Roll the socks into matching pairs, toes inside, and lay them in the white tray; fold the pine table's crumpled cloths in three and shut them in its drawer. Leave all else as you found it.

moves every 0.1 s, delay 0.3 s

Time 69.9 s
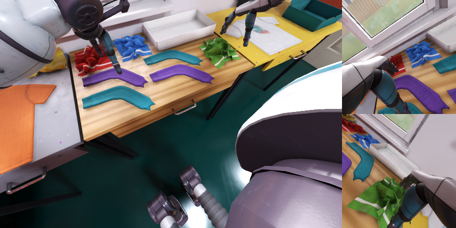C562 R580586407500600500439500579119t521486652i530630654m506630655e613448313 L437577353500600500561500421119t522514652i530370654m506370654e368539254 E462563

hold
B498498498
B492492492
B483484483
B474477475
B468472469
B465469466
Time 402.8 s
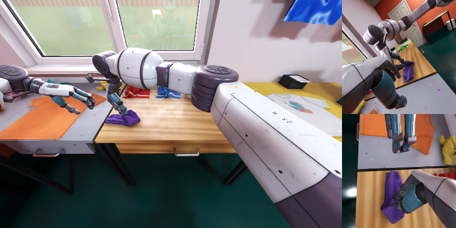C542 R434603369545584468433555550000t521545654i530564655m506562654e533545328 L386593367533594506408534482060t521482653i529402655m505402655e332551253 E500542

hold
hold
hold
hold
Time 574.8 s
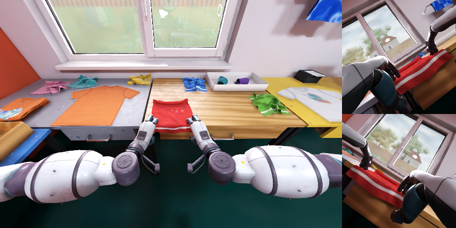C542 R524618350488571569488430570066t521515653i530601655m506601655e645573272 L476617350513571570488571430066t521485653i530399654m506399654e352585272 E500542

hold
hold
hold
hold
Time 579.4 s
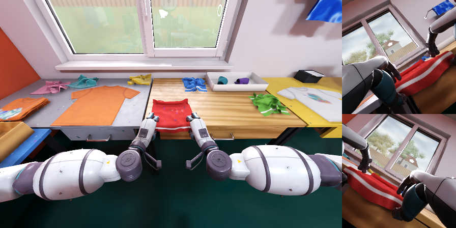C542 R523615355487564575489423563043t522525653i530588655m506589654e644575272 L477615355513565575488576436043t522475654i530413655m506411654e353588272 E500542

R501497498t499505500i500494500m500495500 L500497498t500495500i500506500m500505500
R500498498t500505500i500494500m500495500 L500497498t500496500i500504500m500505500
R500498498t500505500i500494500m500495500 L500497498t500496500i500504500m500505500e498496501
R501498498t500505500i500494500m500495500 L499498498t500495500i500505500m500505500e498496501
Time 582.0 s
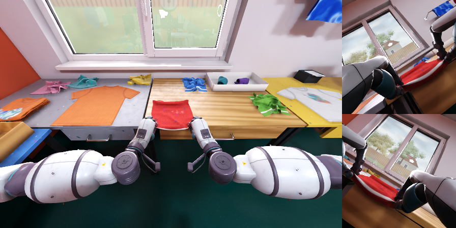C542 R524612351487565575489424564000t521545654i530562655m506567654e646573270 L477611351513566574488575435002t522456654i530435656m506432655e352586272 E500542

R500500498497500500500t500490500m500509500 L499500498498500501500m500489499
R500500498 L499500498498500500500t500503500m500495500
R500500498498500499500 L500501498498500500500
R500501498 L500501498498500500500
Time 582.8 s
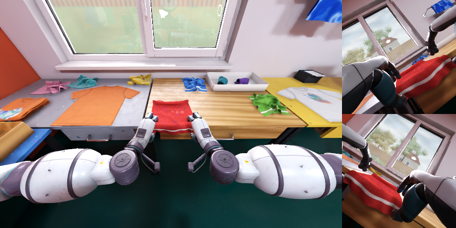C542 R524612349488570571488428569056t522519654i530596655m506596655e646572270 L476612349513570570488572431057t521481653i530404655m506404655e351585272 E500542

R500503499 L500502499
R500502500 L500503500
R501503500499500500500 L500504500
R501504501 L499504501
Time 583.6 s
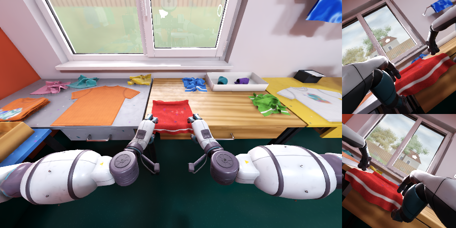C542 R524615349488571569488430570056t522519654i530596655m506596655e646572270 L476614349513571570488571431057t521481653i530404655m506404655e351585271 E500542

R500503500 L500503500
R500503500 L500503500
R500503500 L500503500
hold
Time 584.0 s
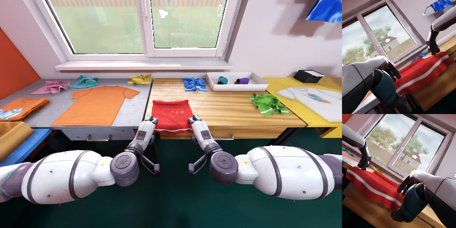C542 R524616349488571569488430570056t522519654i530596655m506596655e646572270 L476616349513571570488571431057t521481653i530404655m506404655e351585271 E500542

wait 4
R500501500 L500501500
L500502500
R500501500
R500501500 L500501500
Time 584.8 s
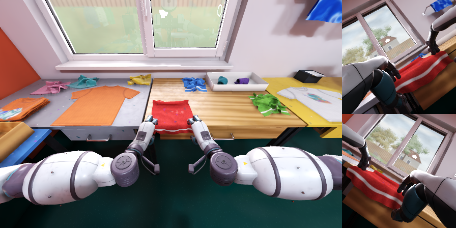C542 R524617349488571569488429570056t522519654i530596655m506596655e646573270 L476617349513571570488571431057t521481653i530404655m506404655e351586271 E500542

L500501500
R500501500 L500502500
hold
hold
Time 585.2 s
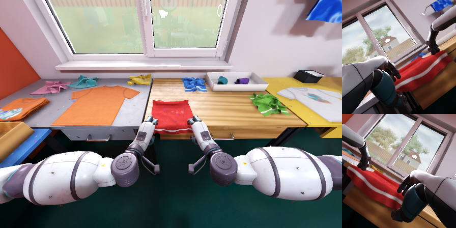C542 R524617349488571570488429570056t522519654i530596655m506596655e646573270 L476617349513571570488571431057t521481653i530404655m506404655e351586271 E500542

hold
Lm500501500
Li500501500
hold
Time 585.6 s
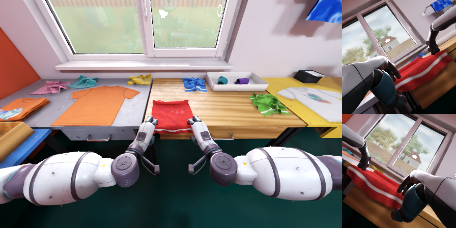C542 R524618349488571570488429570056t522519654i530596655m506596655e646573270 L476617349513570570488571431057t521481653i530403655m506403655e351586271 E500542

Rt500498500i500502500m500503500 L500501500499500501500t500503500i500498500m500498500
R501501499t500495500i500506500m500506500 L499500500t500506500i500494500m500493500
R502501499t500494500i500507500m500507500 L498500500t500506500i500492500m500492500
Li500495500m500495500
R501500501 L499499501i500499500m500499500
R501501502501500500500 L499500502
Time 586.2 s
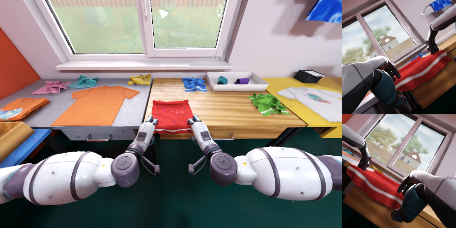C542 R525618349488571569488430570063t522516654i530600655m506600655e646573270 L476617349512571569487570430065t521484653i530399655m506399655e351586271 E500542

R501501504 L499501504m500501500
R500502506501500500500 L500502506501500500500
R500501507 L500501507
R500501507501500500500 L500502507501500499500
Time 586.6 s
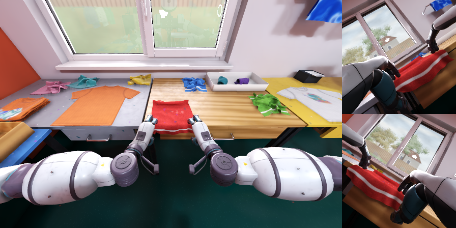C542 R525618349488570570488429569070t521513654i530603655m506603655e646573269 L475617350512571569487570430070t521487653i530397655m506396655e351585271 E500542

R500500507 L500501507501500499500
R500501506502500500500 L500501506502500500500
R500501506 L500500506
R500501507 L500501507
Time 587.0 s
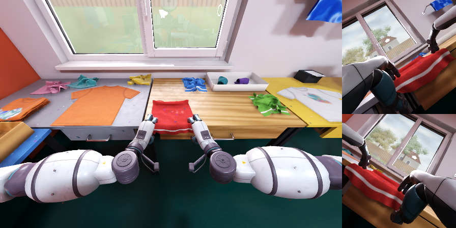C542 R525618352488570571488428569070t521513654i530603655m506603655e646574270 L475618353513570570487571431070t521487653i530397655m506396655e352586271 E500542

R500500507501500501500 L500500507501500499500
R500501507502500501500e498499504 L500500507502500499500e501498503
R500501506 L500500506
hold
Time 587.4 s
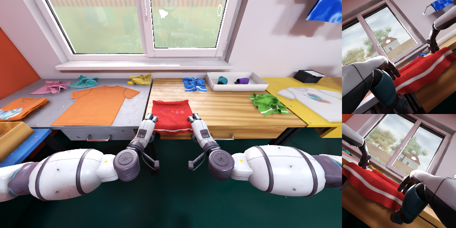C542 R525619355488568572488427567070t521513654i530603655m506603655e645574271 L475618355513569571487572432070t521487653i530397655m506397655e352587271 E500542

hold
L500500500
hold
R500500499 L500500499
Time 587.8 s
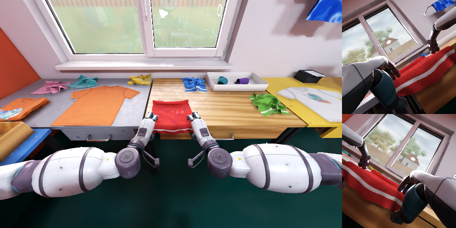C542 R525619357487567573489426566070t521513654i530603655m506603655e645574272 L475618357513568572488574433070t521487653i530397655m506397655e352586272 E500542

R500498497 L500499497
R500497494499500499500 L500497494499500501500
R500496492498500499500 L500496491498500501500
R500497489498500500500 L500497488498500500500
R500498487498500500500 L500498486498500500500
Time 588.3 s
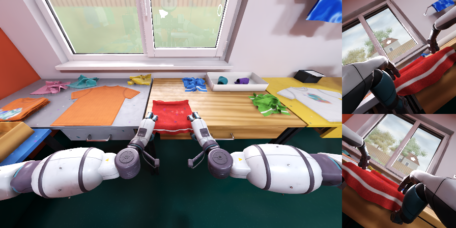C542 R525618355488568573488426567070t521513654i530603655m506603655e645574271 L475618356513568572488573433070t521487653i530397655m506397655e352586272 E500542

R500499486498500500500 L500499485498500500500
R500500488498500499500 L500500488498500501500
R500502491 L500502491
R500504496 L500504496499500500500e499499500
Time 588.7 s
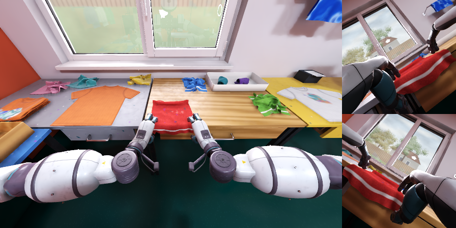C542 R525617350488570571488428569070t521513654i530603655m506603655e646574269 L475617351513570570487571431070t521487653i530397655m506397655e351586270 E500542

R500505498e499500502 L500505499e500499501
L500503500
hold
hold
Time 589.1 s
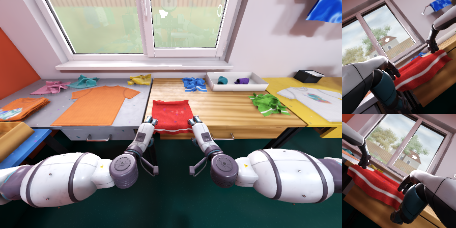C542 R525619348489571570488429569070t521513654i530603655m506603655e646574269 L475618348512571569487570430070t521487653i530397655m506397655e351586270 E500542

hold
hold
hold
hold
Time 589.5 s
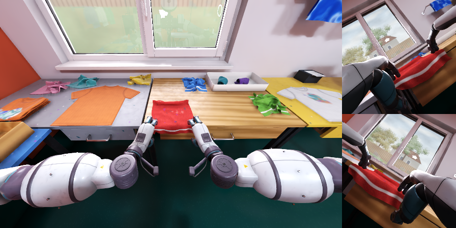C542 R525619348488570570488429569070t521513654i530603655m506603655e646574269 L475618348512571569487570430070t521487653i530396655m506396655e351586270 E500542

R500501500
L500501500
R500501500
R500501500 Li499501500
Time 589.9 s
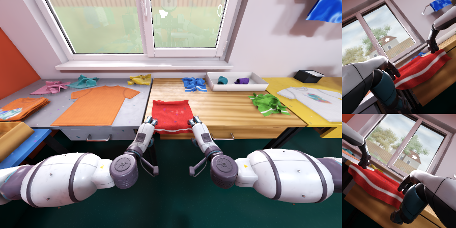C542 R525619348489571570488429569070t521513654i530603655m506603655e646574269 L475618348512571569487570430070t521487653i530396655m506396655e351586270 E500542

R500502500 Lm500501500
hold
L500502501
R500501501i500499500
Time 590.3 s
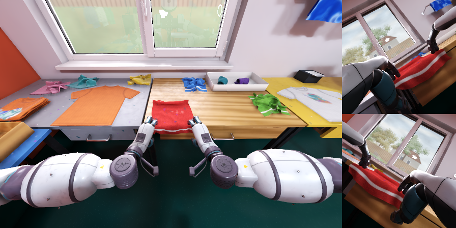C542 R525619348488570570488429569070t521513654i530604655m506604655e646574269 L475618348512571569487570430071t521487653i529396655m506396655e351586270 E500542

Rm500499500 L500501500i500502499
hold
Li501502500m501502500
hold
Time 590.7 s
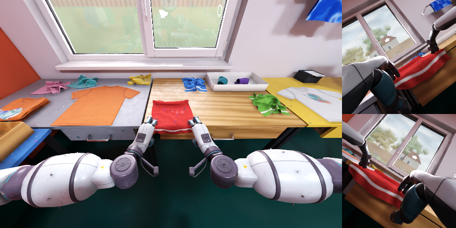C542 R525619348488570570488429569071t521513654i530604655m506604655e646574269 L475618348512571569487570430071t521487653i529396654m506396655e351586270 E500542

Rm501498500
hold
Li500502500m500502499
R500501501 L500501502
R500501503i500498500 L500501503
R500501505 L500501505m499502500
R500501506m499498500 L500501507
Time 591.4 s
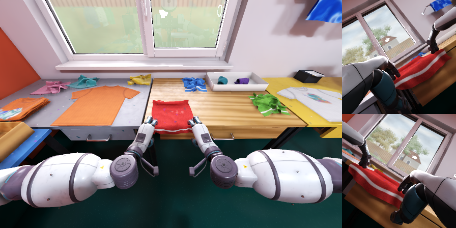C542 R525619348489570570488429569071t521513654i530604655m506604655e646574269 L475618348512571569487570430070t521487653i530397654m506397654e351586270 E500542

R500501507 L500502508
R500501508i500499500 L500502508m500500501
R500501509m500499499 L500501509
R500501509 L500501510m500500501
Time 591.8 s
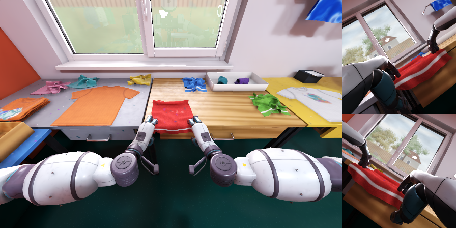C542 R525619350488570570488429569070t521513654i530603655m506603655e646574270 L475618351512571569487570430069t521487653i530397654m506398654e351586271 E500542

R500501509 L500502510
R500501509 L500502509
R499501508m500500501 L500501508i500500501
R500501507 L500501508
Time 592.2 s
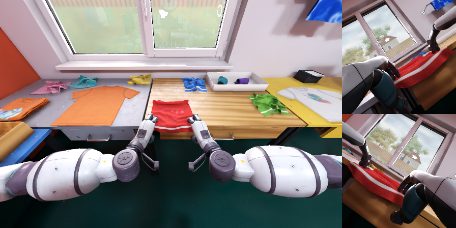C542 R525619353489570570488429569069t521513654i530603655m506602654e646574270 L475618354512571569487570430070t521487653i530397654m506397655e352586272 E500542

R500501506m500500501 L500501507
R501501505 L500501505m500500499
R500501503i501500500
Ri501500500
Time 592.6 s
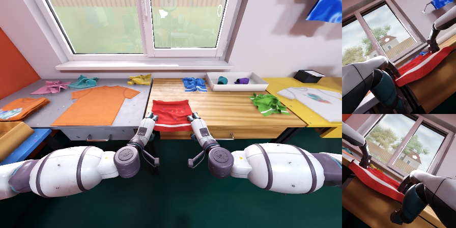C542 R525619356488570570488429569070t521513654i530603655m506603654e645574271 L475618357512571569487570430070t521487653i530396655m506397655e352586272 E500542

Ri500500501 L500501501i500501499
Ri499500500 Li500502499
hold
Lm500500501
Ri500499500m500499500 Lt500499500i500502500m500501501
R500499501497501500500t500504500i500496500m500495500 L501499501498500500500t500495500i500505500m500504500
